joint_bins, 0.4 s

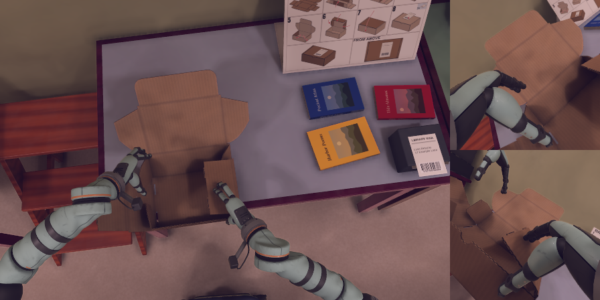R joints 29 31 -32 129 30 -71 66, 484 -46 92, 33 40 -85, 86 24 45, 81, tips 13 -10 103, 17 82 106, 4 90 105. L joints 60 56 -36 112 78 -85 83, 567 143 155, 1 -30 -96, -99 10 -4, 81, tips 13 11 103, 18 -86 105, 3 -89 105. Torso joints 177. Base. Camera 310 -72 1084, 31 1 -95, -6 -100 -3

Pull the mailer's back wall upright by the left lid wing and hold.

128 128 128 128 128 128 128 255 128 128 128 128 128 128 128 128 128 111 135 150 116 142 157 138 255 128 128 128 128 128 128 128 128 128 128 128 128 128
